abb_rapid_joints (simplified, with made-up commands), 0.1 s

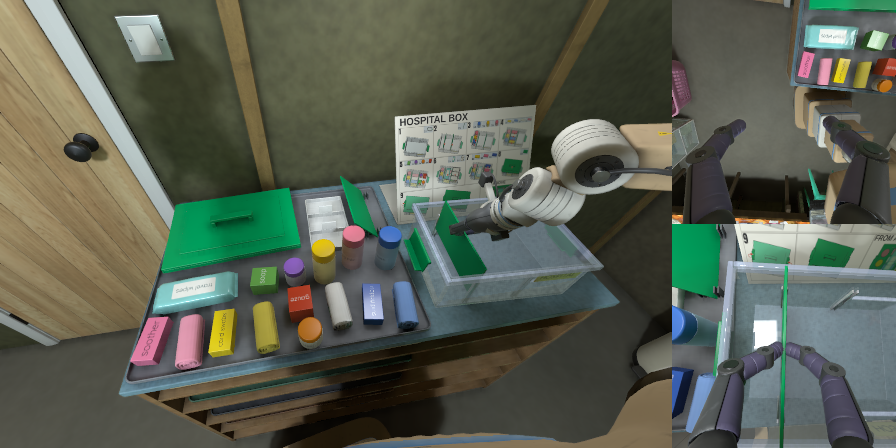R joints 110 71 -123 124 -60 -30 -122, 406 -430 138, 49 -12 -86, -20 -98 2, 0, tips 0 -7 144, 0 7 145. L joints 154 31 -139 95 -82 49 -137, 368 350 384, 0 0 -100, 0 -100 0, 91, tips 0 54 146, 0 -53 147. Torso joints 529. Base. Head -18 46. Camera 96 -26 599, 66 -21 -72, -31 -95 0
T_ROB_R: MoveAbsJ [110.1,71.1,-123.1,123.8,-59.5,-30.1,-122.5], v10, fine, tool0;
T_ROB_R: g_MoveTo 0.0;
T_ROB_R: Set_thumb [0.0,-7.2,144.3];
T_ROB_R: Set_index [0.0,6.7,145.0];
T_ROB_L: MoveAbsJ [154.5,31.4,-139.2,94.7,-81.6,49.3,-136.7], v10, fine, tool0;
T_ROB_L: g_MoveTo 91.1;
T_ROB_L: Set_thumb [0.0,54.3,145.9];
T_ROB_L: Set_index [0.0,-53.4,146.8];
Set_torso [528.5];
Set_base [0.0,0.0,0.0];
Set_head [-18.0,45.9];

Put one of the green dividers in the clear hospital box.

T_ROB_R: MoveAbsJ [105.4,71.3,-123.1,122.2,-54.5,-32.6,-125.8], v200, fine, tool0;
T_ROB_R: Set_thumb [0.0,14.2,131.7];
T_ROB_R: Set_index [0.0,-25.1,124.2];
T_ROB_L: MoveAbsJ [154.6,31.3,-139.3,94.6,-81.7,49.4,-136.9], v10, fine, tool0;
T_ROB_L: g_MoveTo 91.7;
T_ROB_L: Set_thumb [0.0,55.0,146.4];
T_ROB_L: Set_index [0.0,-53.8,146.7];
Set_head [-18.0,46.0];
